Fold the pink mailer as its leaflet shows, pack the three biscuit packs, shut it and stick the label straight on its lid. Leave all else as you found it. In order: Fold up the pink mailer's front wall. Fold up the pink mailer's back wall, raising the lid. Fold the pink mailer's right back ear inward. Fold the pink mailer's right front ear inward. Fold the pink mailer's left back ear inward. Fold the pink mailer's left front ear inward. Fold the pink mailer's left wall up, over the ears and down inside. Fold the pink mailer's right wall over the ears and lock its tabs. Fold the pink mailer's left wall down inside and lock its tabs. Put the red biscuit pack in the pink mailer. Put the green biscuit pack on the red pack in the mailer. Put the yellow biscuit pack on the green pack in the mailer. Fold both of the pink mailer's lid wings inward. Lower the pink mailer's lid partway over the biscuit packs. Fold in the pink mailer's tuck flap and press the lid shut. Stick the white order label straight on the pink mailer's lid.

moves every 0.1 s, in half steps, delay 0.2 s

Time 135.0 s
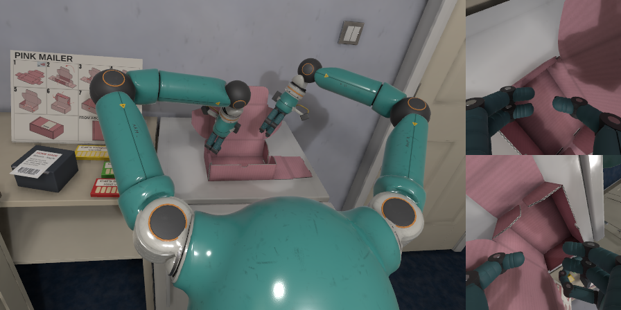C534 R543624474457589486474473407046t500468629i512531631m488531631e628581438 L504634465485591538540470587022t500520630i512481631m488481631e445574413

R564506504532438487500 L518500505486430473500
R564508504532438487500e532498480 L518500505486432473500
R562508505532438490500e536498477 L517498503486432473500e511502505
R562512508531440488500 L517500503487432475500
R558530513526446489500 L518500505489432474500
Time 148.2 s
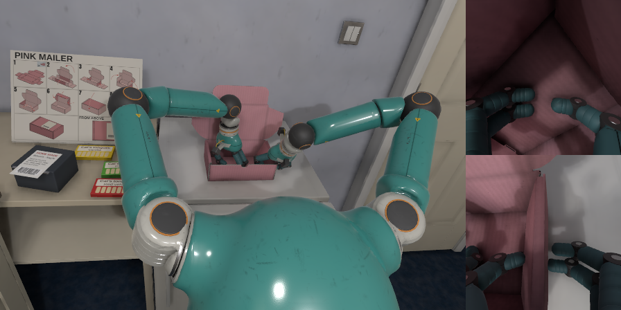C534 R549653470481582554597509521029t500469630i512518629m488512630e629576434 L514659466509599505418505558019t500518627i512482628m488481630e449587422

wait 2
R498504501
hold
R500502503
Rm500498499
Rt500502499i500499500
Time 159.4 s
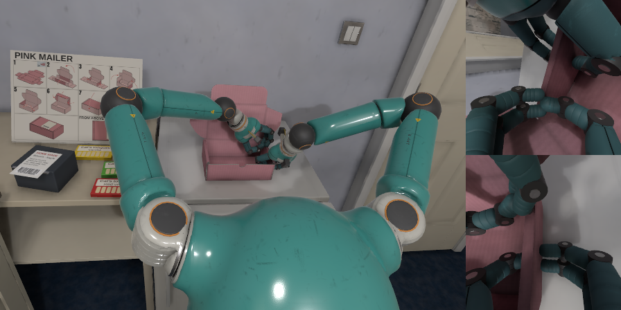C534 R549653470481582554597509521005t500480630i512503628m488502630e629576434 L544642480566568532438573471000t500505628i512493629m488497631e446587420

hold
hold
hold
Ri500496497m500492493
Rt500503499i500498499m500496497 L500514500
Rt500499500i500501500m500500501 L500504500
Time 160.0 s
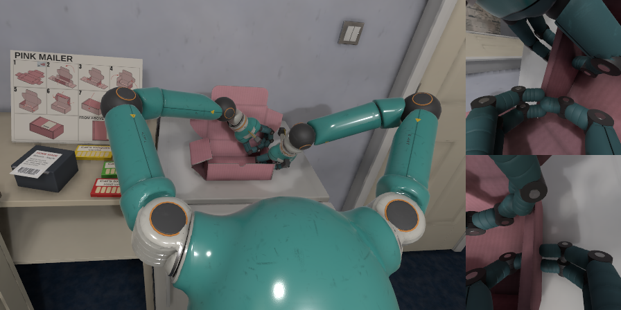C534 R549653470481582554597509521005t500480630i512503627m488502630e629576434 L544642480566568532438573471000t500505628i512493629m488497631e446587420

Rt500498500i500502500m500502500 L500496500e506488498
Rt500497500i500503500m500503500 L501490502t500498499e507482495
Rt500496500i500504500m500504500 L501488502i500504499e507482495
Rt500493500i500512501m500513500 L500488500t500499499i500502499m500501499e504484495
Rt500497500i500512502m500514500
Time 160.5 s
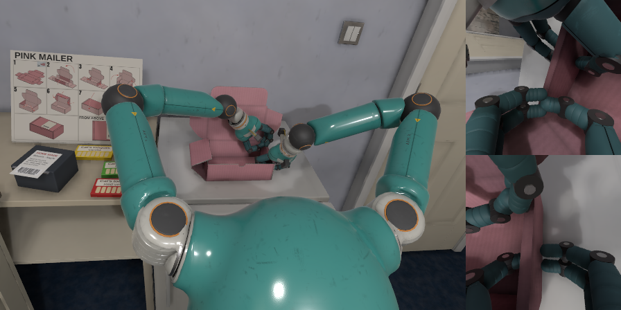C534 R549653470481582553597509521011t500477630i512505627m488505630e629577434 L544640481565569531437572471000t500505629i512497630m488497631e447585420

Rt500502499i500510502 Lt500498499
Rt500506499i500506502 Lt500498499m500501499
Rt500506500 Lt500499500i500501500m500500499
hold
hold
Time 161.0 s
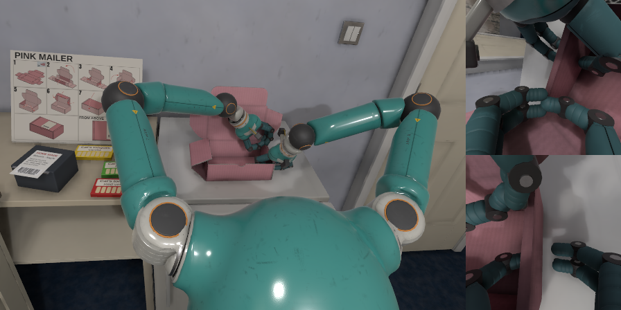C534 R549653470481582553597509521024t500477629i512518630m488519630e629576434 L544639480565569532437572471000t500505629i512497630m488497630e447583419

Lm500501500
Li500501499
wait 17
Rt500501499
hold
hold
hold
hold
Rt500500501
hold
hold
hold
hold
hold
hold
L478476476507514510500t500501500i500499500m500499500
L459452453513530522500t500509501i500490501m500490501
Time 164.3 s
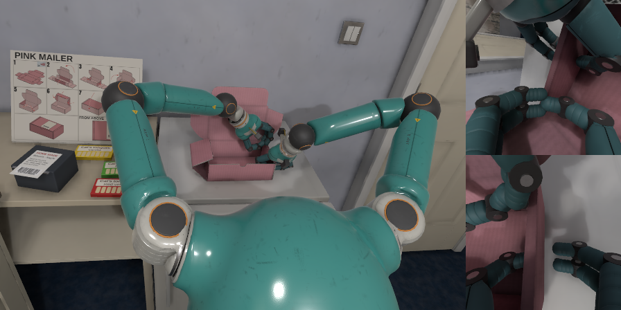C534 R549653470481582554597509521022t500480630i512519630m488519630e629576434 L544639480565569532437572471000t500506629i512497630m488497631e447583419

R499498498 L455446443514552534500t500519501i500484500m500484500
R499498498 L462460446511572546500t500523502i500480500m500480500
R497494500 L464470452510580552500t500518499i500484499m500485499
R494482499 L463474458511582554500i500486500m500486500
R494442499 L456480465514582554500
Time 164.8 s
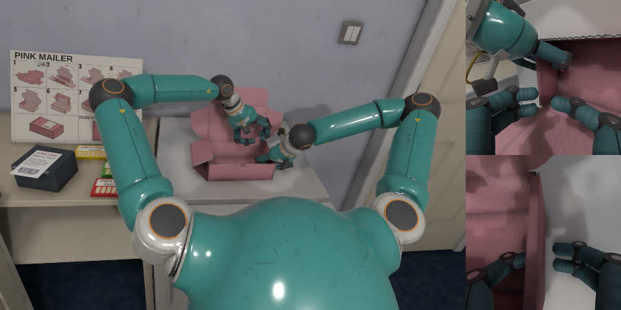C534 R549653470481582554597509521022t500480630i512519630m488519630e629576434 L535630469556581517417556504022t500522631i512483631m488483631e443580415

R496408501500502500500e520488483 L449488472518582553500
R496410501495514503500e510498493 L448492478521582554500
R492436503491532509500 L446494479521582554500
R484466502488550514500 L446496479521580554500e515470487
R478488501484562516500 L445494478521580551500e503468480
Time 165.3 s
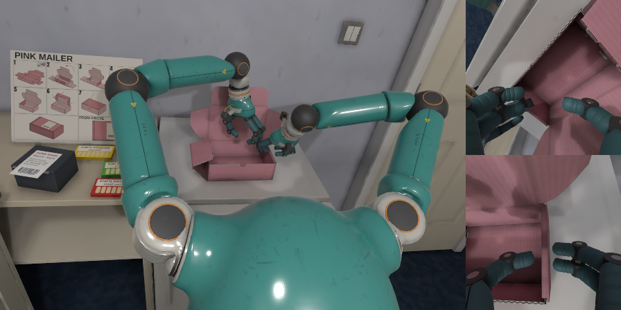C534 R548637470482583553598510517022t500480630i512519630m488519630e631574431 L521626460516599502430510571046t500532629i512469631m488469631e452574416

R477498502483568517500 L445496478521580551500
R478500503482568520500 L444498483522580546500
R480502502482568520500 L444504493524584524500
R480500502481570518500e453494509 L442508501523590501500
R477500502483570517500e454494508 L439512507523592491500e364552422
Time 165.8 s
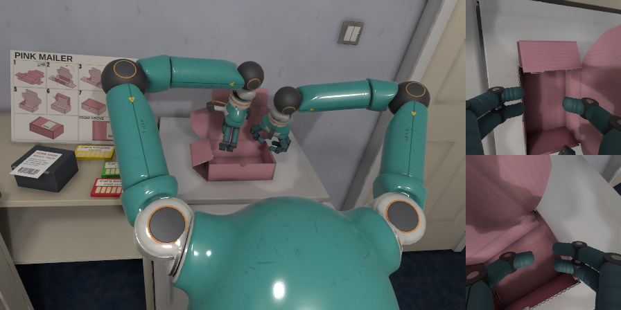C534 R543633470497589546589524461022t500480630i512519630m488519630e619570435 L506624455479594525502475597046t500532629i512469631m488469631e450568411

R478500503483568517500e461498508 L440512508522592489500e371560407
R482500503483562517500 L446510511520586491500e393562407
R485500503486556515500 L452510512518578490500e417558414
R487500502488552514500 L456510511518570490500e440548425
R487502502488548514500 L456510511518566490500e459538438
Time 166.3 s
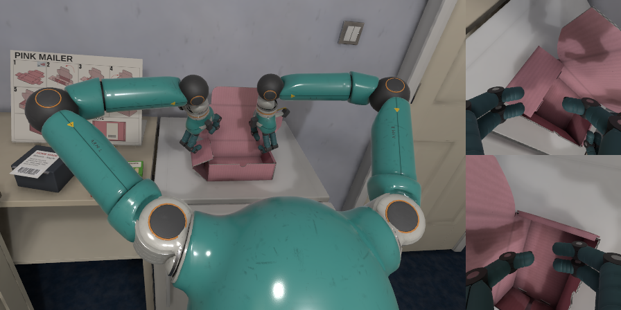C534 R538633470505596529543524413022t500480630i512519630m488519630e607570437 L491627457516586549568455558046t500532629i512469631m488469631e418581391

R487502502488546514500 L459512512517564493500e470538457
R487500502488550514500 L465526510515558490500
R485500503485558518500 L473554507513546484500
R482502503484564519500 L486570505511530480500
R482502503482568520500 L502570503507516483500
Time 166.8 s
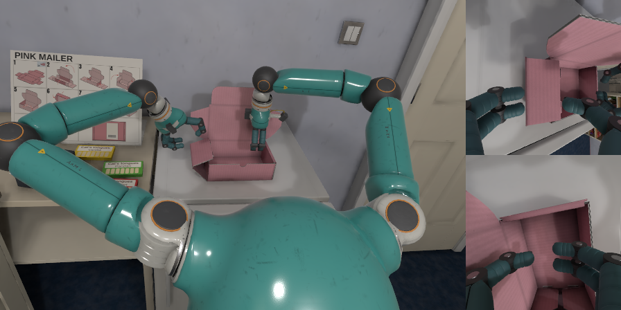C534 R534633470503599515496515401022t500480630i512519630m488519630e603571438 L481631459551576540582443503046t500532629i512469631m488469631e408592376

R486518500484560516500 L511554502504506488500
R491548501488542511500 L508528501
R496576501493522507500
R497594500498508504500e502532516
R499592498
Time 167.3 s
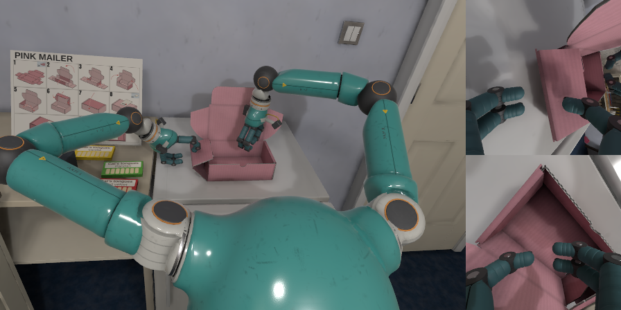C534 R530638470492600501445497417022t500480630i512519630m488519630e603575441 L481645460566566536573433488046t500532629i512469631m488469631e406598376

R500576497500500500500
R500550500
R500522500
hold
Rt500498502i500500502 L500502500
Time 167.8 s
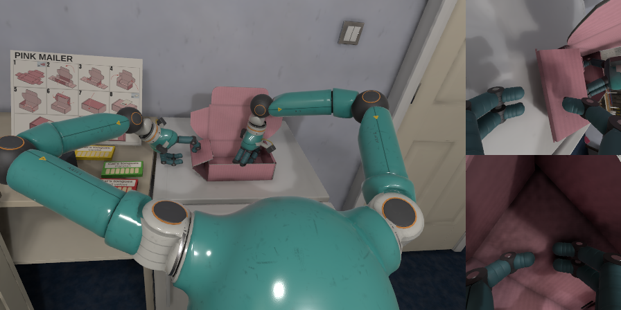C534 R529658470491600501441495419021t500481628i512519630m488519630e603582444 L481645460566566536574433488046t500532629i512469631m488469631e406598376

hold
Ri500501502 L510500503
R500514500t500498503 L531500505500502497500
L547498508
Ri500502503 L553496509502502496500
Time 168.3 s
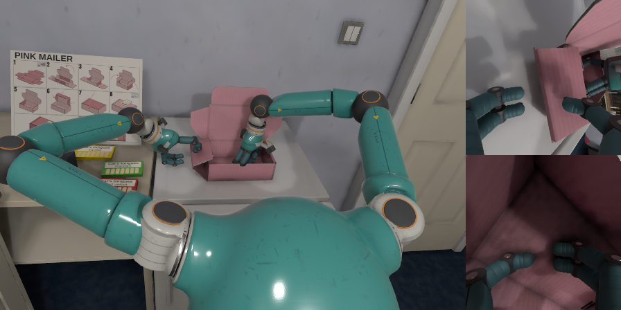C534 R529658470491600501441496419021t500480628i512518629m488519630e603582444 L483645460566566536574433488046t500532629i512469631m488469631e406598376

L551494510
Rt500498504 L549496510500498503500
L539500507e516488530
Rt500497504i500503503 L520500503
Rt500497504i500503503 L504500502i500501500
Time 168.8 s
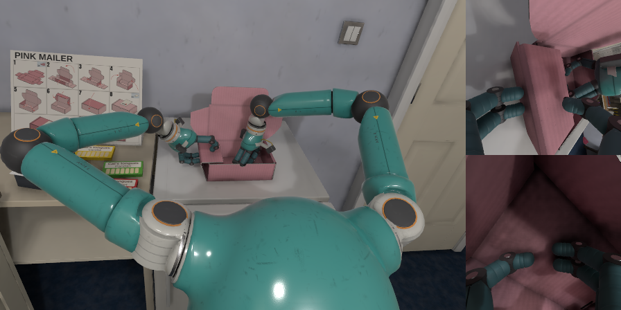C534 R529658470491600501441496419021t500480628i512518630m488519630e603582444 L496644462566566536573433487046t500532629i512468631m488469631e409599385

hold
L500500503498500501500
Rt500496504
Ri500503503 Li500502500
Ri500503503 L503504500502498506500
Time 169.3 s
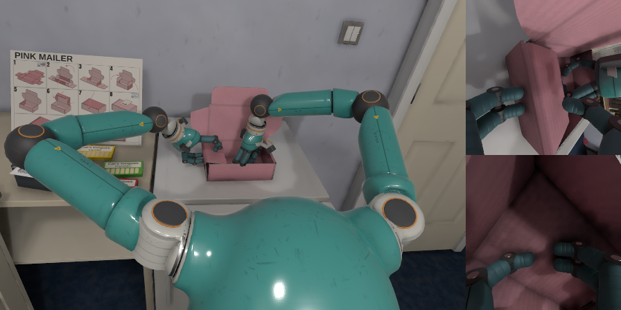C534 R529658470491600501441496419021t500481629i512519630m488519630e603582444 L497644462566567535574433488046t500532629i512468631m488469631e410597387

Ri500504504 L507510495507492520500
Rt500496505 L510514493507488531500
L511514495508486536500
Rt500495505 L509516496508486536500i500502500
L507516495508484536500
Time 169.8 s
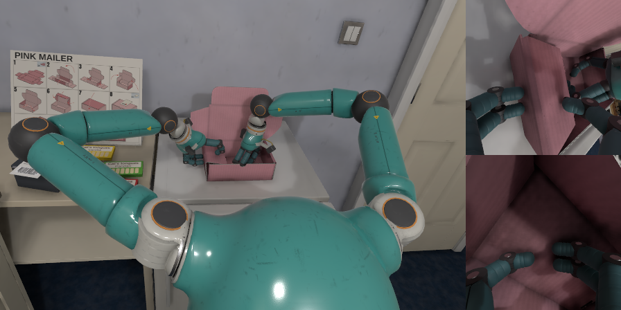C534 R529657470491600501441496419021t500480629i512518630m488519630e603582444 L498646461552574542584447491046t500532629i512469631m488469631e412594388

L505514497510482535500
Ri500505503 L505514497511482534500
L504512499509482533500t500500501
Rt500494504 L504510502506480533500e558476555
Ri500506503 L501508502501482526500
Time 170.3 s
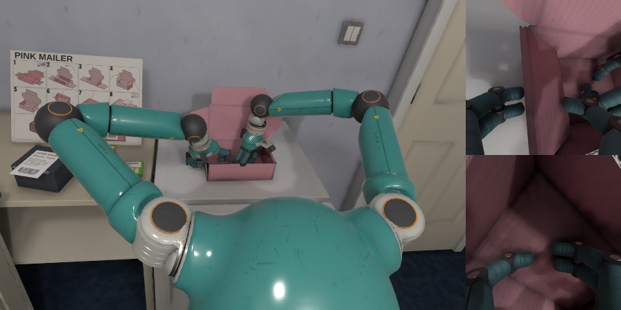C534 R529657470491600501441496419021t500481630i512518631m488519630e603582444 L499650460519581555597476501046t500532629i512469631m488469631e420589399

L500504503500490514500
Li500500499
hold
Rt500494504
Lt500500499
Rt500493504i500507503
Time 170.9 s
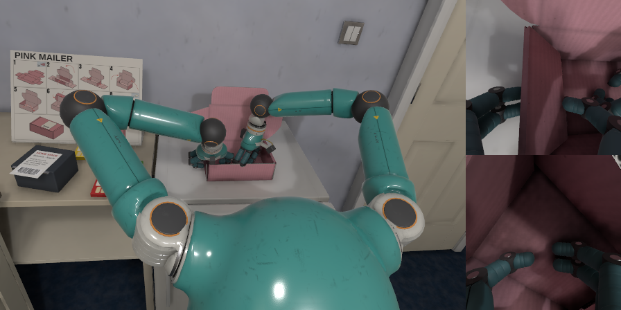C534 R529657470491600501441496419021t500480629i512518630m488519630e603582444 L499650461501582557599491511046t500533630i512470630m488469631e429586407

L500504503
Rt500493505i500507504
Lt500499500
hold
hold
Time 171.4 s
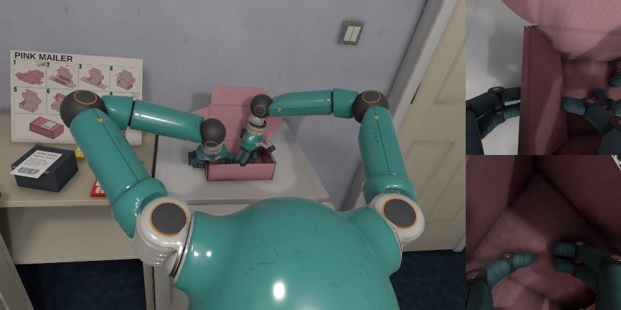C534 R529657470491600501441496419022t500480629i512519630m488519630e603582444 L499651461501582557599491511046t500533629i512469630m488469631e429586408

L497504502t500501501i500505501m500505500
L494506502
L492508503m500505500
L494510502i500505500m500505500
L494510502i500505500m500505500
L493508500i500505500m500505500
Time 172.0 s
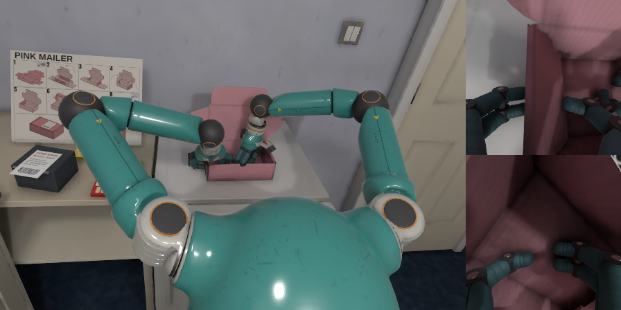C534 R529657470491600501441496419022t500480629i512519630m488519630e603582444 L498652461501582557599491511042t500534630i512474631m488474631e429586407

L491506501i500505500m500505500
L492506503i500505500m500505500
L494506502i500505500m500505500
L493504500i500505500m500505500
L491502501i500505500m500505500
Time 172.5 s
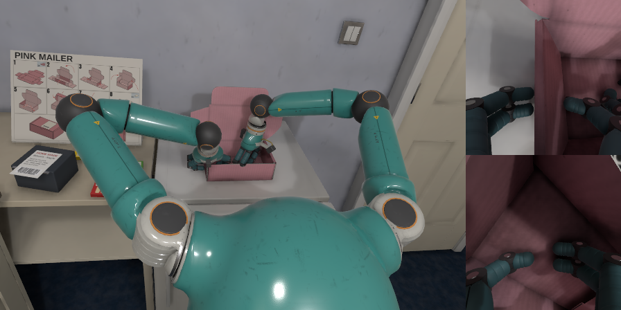C534 R529657470491600501441496419022t500480629i512519630m488519630e603582444 L497653461501582557599491511035t500534630i512481631m488481631e427587406

L491502501i500505500m500505500
Rt500493505 L494502502t500500501i500505500m500505500
L496502501i500505500m500505500
L497502502i500505500m500505500
L497504502i500506500m500505500
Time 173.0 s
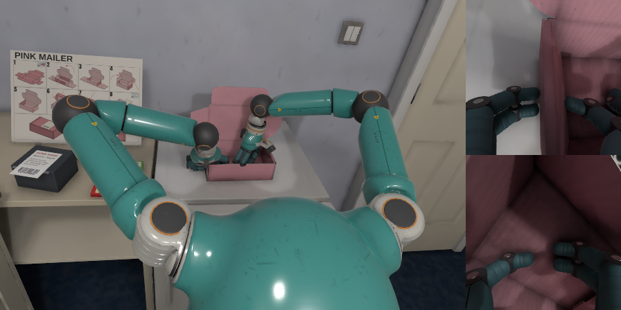C534 R529657470491600501441496419022t500480629i512519630m488519630e603582444 L495654460501582557599491511029t500535631i512489631m488488631e426588405

Li500501499m500505499
Lt500494499i500503498m500503498
Lt500487496i500506495m500506495
Lt500483494i500510494m500509494
Lt500488495
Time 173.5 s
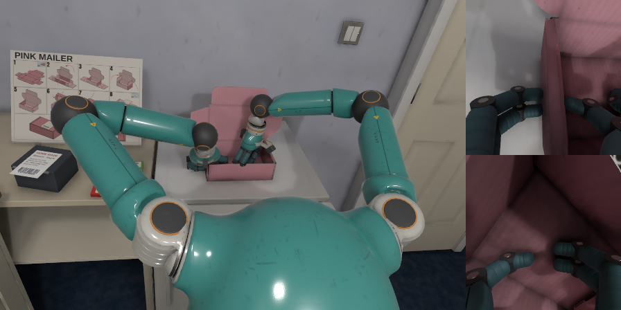C534 R529657470491600501441496419022t500480629i512519630m488519630e603582444 L494654460501582557599491511022t500533631i512493630m488493630e425588405

Lt500488494i500516494m500516494
Lt500492496i500515494m500516494
Lt500492497
R501500502t500502502i500497502m500495500 L507500503499502498500t500491496i500513493
R501458502t500504500i500495500 L505502504m500513492
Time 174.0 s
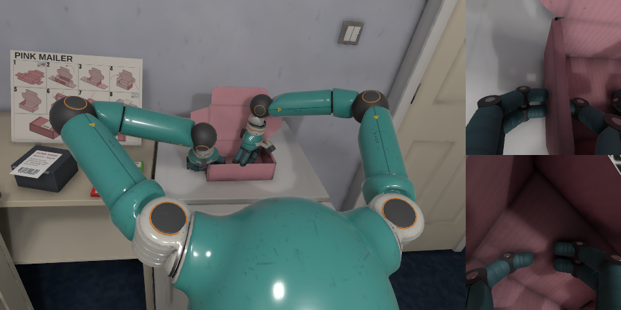C534 R529657470491600501441496419023t500479629i512519631m488519630e603582444 L493654460500582557599492512005t500521628i512499630m488499630e425588404

R497418502498500501500t500505499i500494499m500495500 L501504502
R492402503498504504500t500505498i500493498m500495500 L496506498t500489495
R486418505495516511500t500504499i500494499m500495500 L496508498
R477446509487536526500t500503500i500494500m500495500
R466468511480552538500t500503500i500495500m500495500e530504498
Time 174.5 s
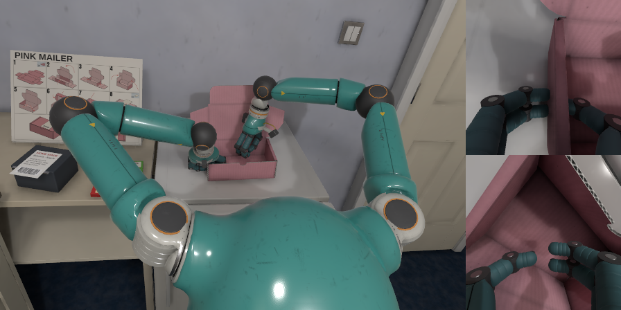C534 R528641471489599500439493421012t500484629i512513631m488513630e603577442 L494654460501582557599491511004t500522628i512501630m488501630e425588404

R463482514476560542500t500504500i500495500m500495500e534512500
R458486513477562543500t500504500i500495500m500495500e537514501
R458490513477562543500t500504500e539516500
R456490511478560545500t500505500e538512498
R453496509478560545500t500505500e529508496
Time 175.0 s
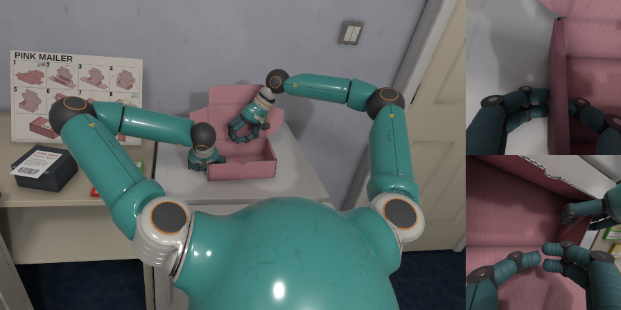C534 R518633473454588497418456463000t500489630i512506631m488506631e610578441 L494654460501582557599491511004t500522628i512501630m488501630e425588404

R446502504479554539500t500503498i500497498m500497499e510500498
R436518499486534525500t500507494i500493495m500493496e476498504
R431526495495514511500t500511491i500489493m500489493
R439528494500504503500t500509494i500492495m500492495 Lt500490496i500511492m500511491
R457520494t500504498i500497499m500497499
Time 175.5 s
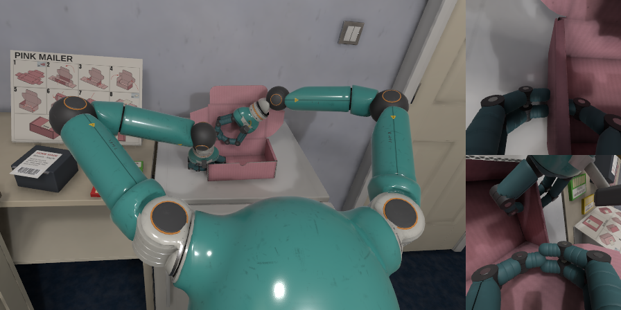C534 R503634475429570509430429507000t500495628i512502629m488502629e613579441 L494654460501582557599491511004t500522628i512501630m488501630e425588404

R479512498t500499501i500501501m500501501
Rt500497501i500502501m500502501
Ri500502501
Rt500499500i500501500
L499506498500500503500
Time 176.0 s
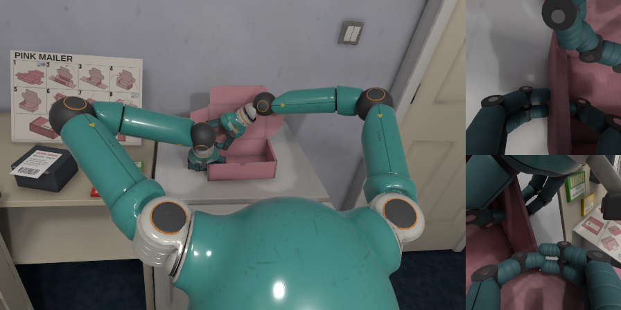C534 R495638474429570510431428508000t500493628i512503630m488503630e604579443 L494654460501582557599491511004t500523628i512501630m488501630e425588404

Rt500501500i500499500 L500506500497500507500
L502506499498500511500
L502506499499500513500
L502506499498500511500
hold
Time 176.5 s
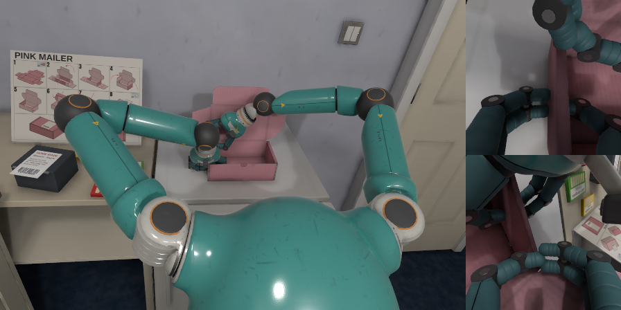C534 R495638474429570510431428508000t500494628i512503630m488503630e604579443 L494654461497582557599496511004t500523628i512501630m488501630e427588406

Lt500490497m500512490
hold
hold
R506508498500506500500
R512516496500512500500e500472486
R510518498e496476488
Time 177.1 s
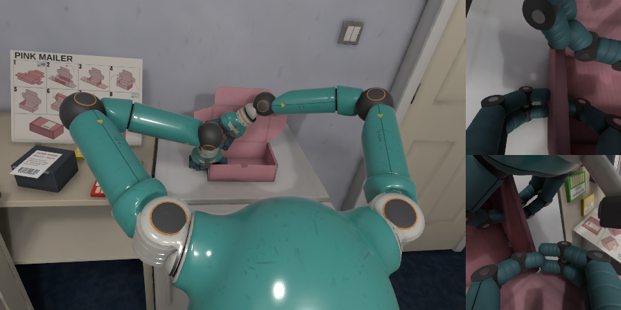C534 R495638474429570510431428508000t500494628i512503630m488503630e604579443 L494654461494582556599500511004t500523628i512501630m488501630e429587408

R504520499t500504498i500496498m500496498e492490496
R502522499t500505497i500493497m500494497e492496499
R502526499499500498500t500509494i500489494m500490494e491500501 Lt500490498i500511491
R502530499t500507496i500490496m500493496e490502502
R502532499t500503498i500492498m500495498e490502502
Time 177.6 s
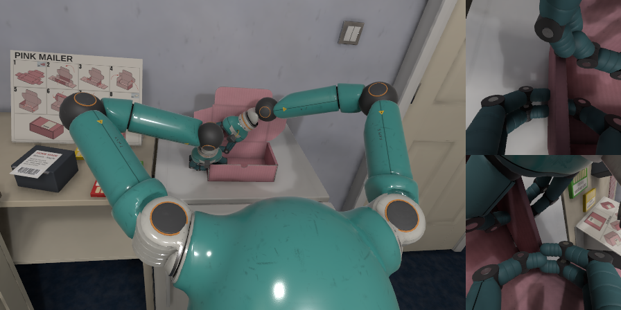C534 R497640474429569514432427511000t500496627i512504629m488502629e604575441 L494654460494582556599500511004t500523629i512501630m488502630e429587408

R502532499t500500501i500494499m500498499e491502501
R502532499t500498502i500495501m500499500e487502502
hold
hold
Rt500499501
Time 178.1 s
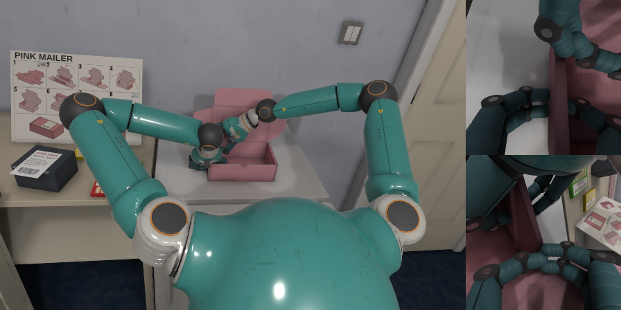C534 R497640474428568514433427511000t500496627i512506629m488502630e603573440 L494654460494582556599500511004t500523629i512501630m488502629e429587408

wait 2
R500522500 Lt500495499i500506496m500506495
R500514500 L500504500t500499500i500501500m500501500
R500506500i500494500 Lt500502500i500499500m500499500
R500498500 L500502500t500503500i500497500m500497500
R500492500 Lt500504500i500496500m500496500
R500490500 L503500500t500506501i500487500m500487500
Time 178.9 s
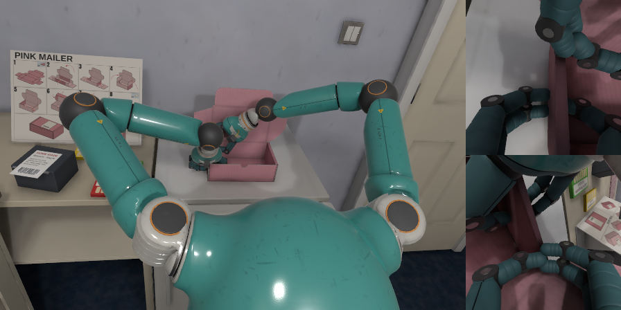C534 R497640474429569514432428512000t500495628i512505630m488502630e603573440 L494654460494583556599500511006t500524629i512501630m488501630e429587407

R500492500i500499499m500500499 L506498501t500508501i500481501m500481501
R500496500 L506498501t500502500i500485500m500485500
L506500501t500497500i500489500m500489500
Rt500502499i500498498m500498499 L506500501t500493499i500495500m500495500
Rt500500501i500500499m500501500 L507500500t500492500
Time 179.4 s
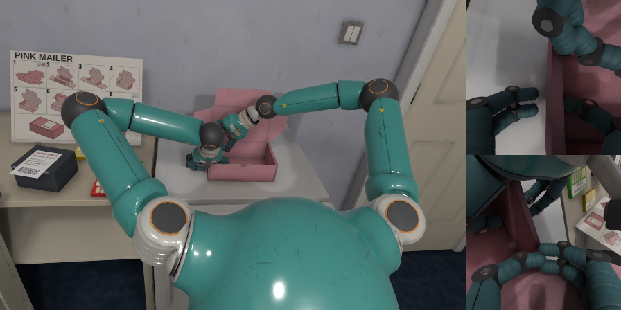C534 R497638474429570513431428512000t500494628i512503630m488502630e603572439 L495654460494583556599500511031t500532630i512484630m488484630e429587408

L506500501t500494500
L503500500
Ri500499500
Rm500499500
hold
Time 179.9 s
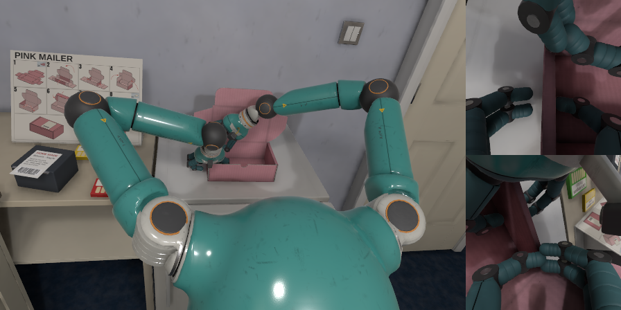C534 R497638474429569513431428511000t500495628i512504630m488503630e603572439 L496654461494583556599500511026t500522630i512479630m488479630e430587409

hold
Rt500499500
Rm500500499 L500500500
L502498499
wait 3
R536476485510494498500t500499500i500501499m500501500
R571452469520486493500t500492501i500508500m500509501 L499492498e501488494
R591444463527474486500t500485502i500516501m500517501 L498444497e495468479
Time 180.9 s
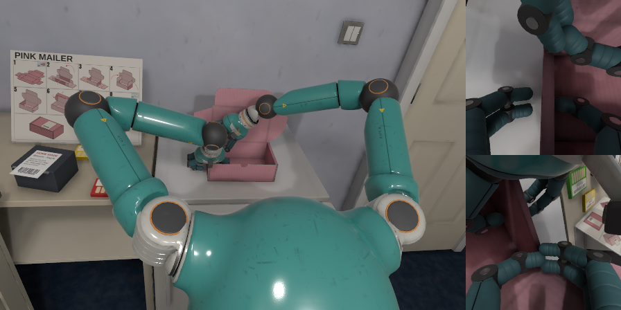C534 R497638474429569513431428511000t500494628i512503630m488503630e603572439 L496654460494583556599500511026t500522630i512479630m488479630e431587409

R596456462528464478500t500484502i500515500m500515500 L496398498500496500500e494450467
R596460467530458474500i500513500m500512500e589506469 L483396497496478498500
R596460474530456474500i500507500e587528478 L470420496491456494500
R600460489530450477500e584548487 L461448496489432491500
R603460501530444477500t500500499e572548488 L452470497486414490500
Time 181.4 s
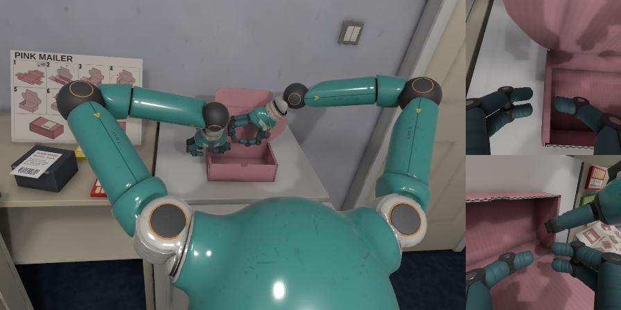C534 R520626465436576514424440477024t500478630i512519630m488519630e625566429 L494637460491583555598499517026t500522630i512479630m488479630e430578404

R605460510530442477500 L446480499483406490500
R602462514530440477500 L444482497485404489500
R598464524529440479500 L444486493488404486500
R591466539528440485500 L443492491494404485500e497500495
R583472559527440496500 L442498487500406483500e481502484
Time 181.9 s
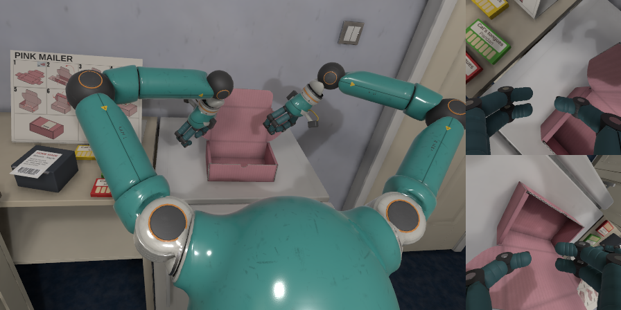C534 R548616464448585508439469427029t500477629i512522631m488522631e643575424 L481628458468591526558497581026t500522630i512479630m488479630e436573406

R576476576524440503500 L442498484503406480500e471504476
R574480585523440506500 L444500483505404479500
R566482580523444506500 L441502483506404481500
R540490550515464504500 L440502481505406482500
L438502478506406481500
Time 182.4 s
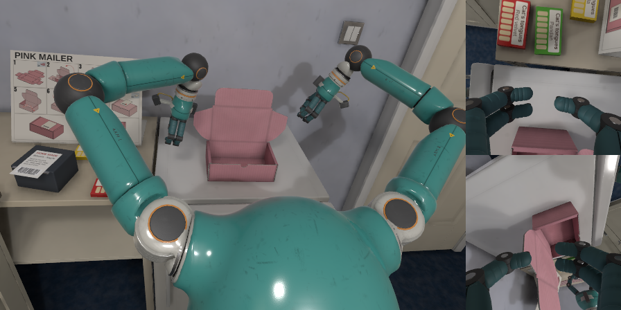C534 R570608481447585501487493401029t500477629i512522631m488522631e646581425 L466627453475597498472495596026t500522630i512479630m488479630e430574401

R500500500 L433506467510404483500
L427512456514404488500e440520415
L420516446516404491500
L425518445515412494500
L452514463510444498500
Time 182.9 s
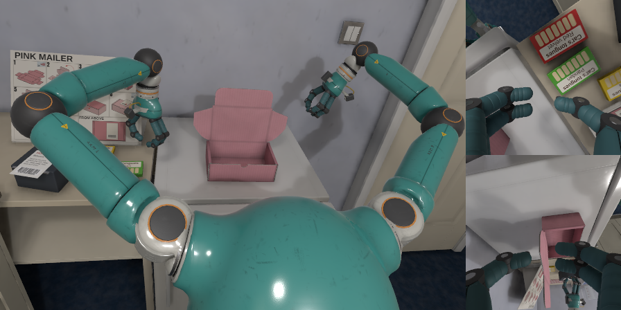C534 R575607487446584499503500400029t500477629i512522631m488522631e644582428 L449629445496600493408499538026t500522630i512479630m488479630e416580385

hold
hold
hold
B500500501
B500500510
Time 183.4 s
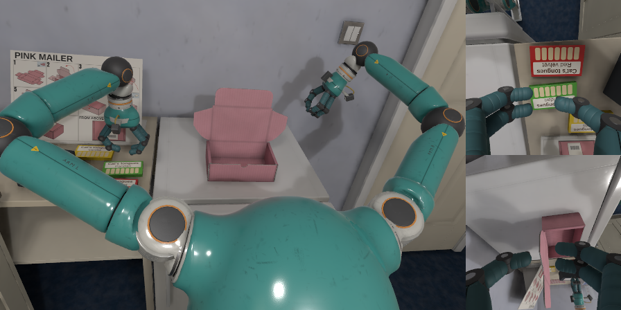C534 R575607487446584499502500400029t500477629i512522631m488522631e644582428 L439632437500600500400500496026t500522630i512479630m488479630e408585371

B500500523
B500500531
B500500526
hold
hold
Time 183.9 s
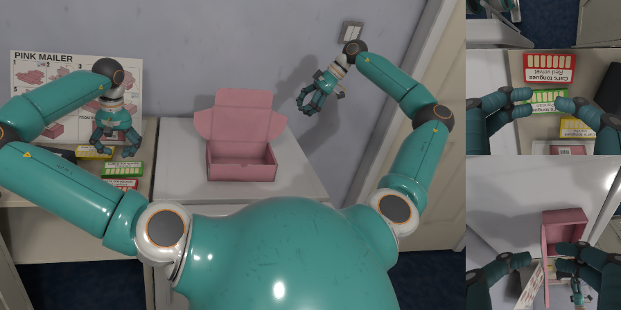C534 R567607488446584496508500400029t500477629i512522631m488522631e639582433 L433631431500600500400500491026t500522630i512479630m488479630e407585363

hold
hold
hold
hold
Lt500506503i500494504m500494504
Lt500527511i500472513m500472513
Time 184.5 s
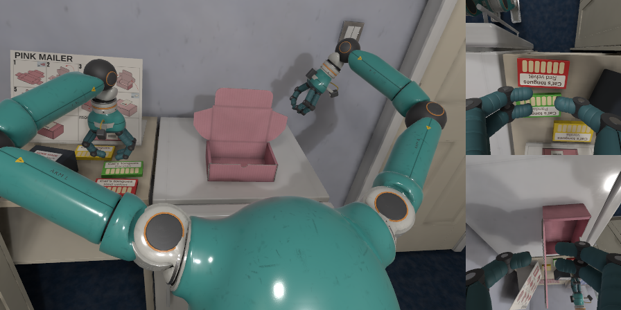C534 R564607489446584495510500400029t500477629i512522631m488522631e637582435 L431631429500600500401500489026t500522630i512479630m488479630e406585360

Lt500555508i500442510m500442510
Lt500565495i500432496m500432496
Lt500552486i500446485m500446485
Lt500529486
Lt500513492i500489492
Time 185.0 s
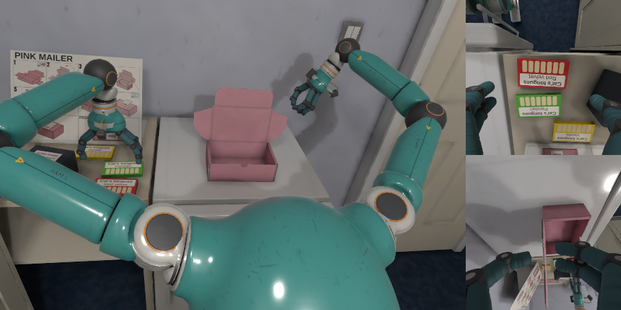C534 R564607489446584495510500400029t500477629i512522631m488522631e637582435 L431631429500600500401500489126t500582637i512416640m488416640e406585360

hold
L500502500t500499501i500501500m500501501
L500528497t500489509i500511506m500511507
L500566490t500488510i500513509m500513508
L500586490t500487510i500513508m500512507
